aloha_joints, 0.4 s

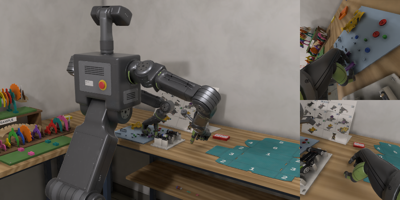R joints -49 76 2 121 -17 -12 114, 340 -309 47, 20 48 -86, 98 -13 15, 17, tips 15 24 124, 15 70 125, 7 44 74, -10 40 66, -21 39 60. L joints 62 -8 -100 71 70 -114 168, 339 -18 1, -21 1 -98, -4 -100 0, 11, tips 17 -28 106, 17 -65 107, 6 -43 74, -10 -40 66, -22 -39 60. Torso joints 456. Base. Camera -1182 -1092 664, 80 56 -23, 57 -82 0
[1.074, -0.133, -1.745, 1.231, 1.217, -1.994, 2.931, 0.11, 0.017, -0.028, 0.106, 0.017, -0.065, 0.107, 0.006, -0.043, 0.074, -0.010, -0.040, 0.066, -0.022, -0.039, 0.060, -0.856, 1.319, 0.039, 2.116, -0.295, -0.211, 1.997, 0.18, 0.015, 0.024, 0.124, 0.015, 0.070, 0.125, 0.007, 0.044, 0.074, -0.010, 0.040, 0.066, -0.021, 0.039, 0.060, 0.456, 0.000, 0.000, 0.000]

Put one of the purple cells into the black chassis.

[1.075, -0.134, -1.745, 1.231, 1.217, -1.995, 2.931, 0.04, 0.017, -0.033, 0.106, 0.017, -0.060, 0.107, 0.007, -0.044, 0.074, -0.010, -0.040, 0.065, -0.021, -0.040, 0.059, -0.855, 1.319, 0.039, 2.116, -0.295, -0.211, 1.997, 0.18, 0.015, 0.024, 0.124, 0.015, 0.070, 0.125, 0.006, 0.043, 0.073, -0.010, 0.040, 0.066, -0.021, 0.039, 0.059, 0.457, 0.000, 0.000, 0.000]
